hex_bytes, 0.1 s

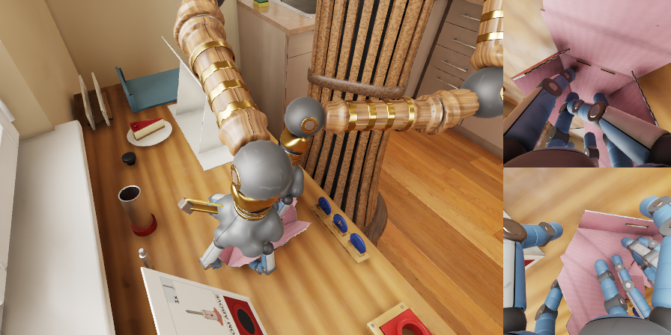R -44 561 352, -17 97 19, 77 0 64, 73, tips 0 -60 179, 102 0 179, -1 33 190, -45 0 179. L -4 618 465, -35 92 -20, 82 40 41, 0, tips 0 -28 160, 32 -7 189, -1 -34 190, -33 -4 190. Base. Camera 646, -3 69 72, 100 4 0

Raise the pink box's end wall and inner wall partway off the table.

8487FF8397CA788769A0D8008008008008008008008008008008008008047FA804800800800FFF8007EF7F38008008008007E8806800800800800800800
